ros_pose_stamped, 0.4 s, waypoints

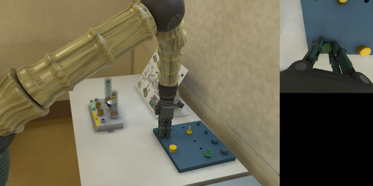R 767 -300 43, 0 0 -100, -74 -67 0, 29. Base. Camera -102 -822 743, 71 54 -45, 62 -78 3
pose: {position: {x: 0.7668, y: -0.3004, z: 0.0425}, orientation: {x: 0.914, y: -0.406, z: 0.000, w: 0.000}}
gripper: {position: 0.0286}
base: {forward: 0.0000, left: 0.0000, turn_left: 0.000}

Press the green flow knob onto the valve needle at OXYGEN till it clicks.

pose: {position: {x: 0.7667, y: -0.3003, z: 0.0939}, orientation: {x: 0.914, y: -0.406, z: 0.000, w: 0.000}}
gripper: {position: 0.0188}
